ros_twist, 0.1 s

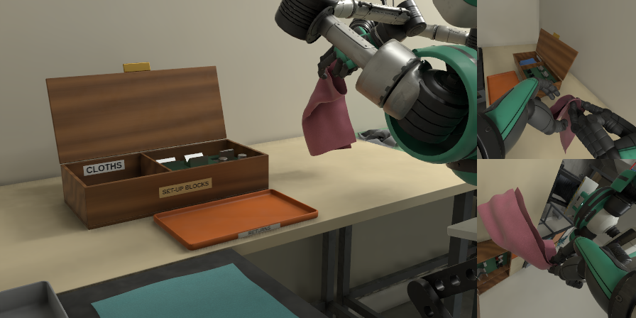R 539 8 295, -1 97 -22, -88 -11 -46, 0, tips 15 39 126, 25 50 126, 8 52 126, -10 43 56, -22 42 51. L 505 34 279, 68 -20 -71, -28 -96 1, 54, tips 15 -12 124, 24 -81 125, 6 -81 125, -10 -40 66, -21 -39 59. Base. Camera -514 946 434, 82 -50 -27, -52 -85 -1

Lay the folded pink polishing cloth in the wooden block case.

right_twist: {linear: {x: 0.000, y: 0.000, z: 0.000}, angular: {x: 0.00, y: 0.00, z: 0.00}}
right_gripper: {position: 0.000}
right_thumb: {thumb_x: 0.000, thumb_y: 0.000, thumb_z: 0.000}
right_index: {index_x: 0.000, index_y: 0.000, index_z: 0.000}
right_middle: {middle_x: 0.000, middle_y: 0.000, middle_z: 0.000}
right_ring: {ring_x: 0.000, ring_y: 0.000, ring_z: 0.000}
right_little: {little_x: 0.000, little_y: 0.000, little_z: 0.000}
left_twist: {linear: {x: 0.018, y: 0.004, z: -0.017}, angular: {x: 0.00, y: 0.00, z: 0.00}}
left_gripper: {position: 0.053}
left_thumb: {thumb_x: 0.000, thumb_y: 0.000, thumb_z: 0.000}
left_index: {index_x: 0.000, index_y: 0.000, index_z: 0.000}
left_middle: {middle_x: 0.000, middle_y: 0.000, middle_z: 0.000}
left_ring: {ring_x: 0.000, ring_y: 0.000, ring_z: 0.000}
left_little: {little_x: 0.000, little_y: 0.000, little_z: 0.000}
cmd_vel: {linear: {x: 0.000, y: 0.000}, angular: {z: 0.00}}
